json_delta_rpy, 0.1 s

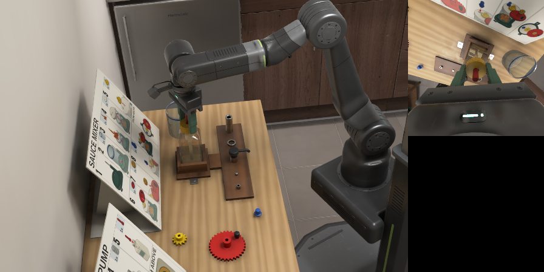R 279 489 162, -1 1 -100, 100 0 -1, 45. Base. Camera -933 1049 1278, 67 -34 -66, -50 -86 -7

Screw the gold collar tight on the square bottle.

{"arm": {"position": {"x": -0.9, "y": -0.3, "z": -0.1}, "rotation": {"roll": -0.3, "pitch": -0.1, "yaw": -12.2}, "grip": 0.32}}
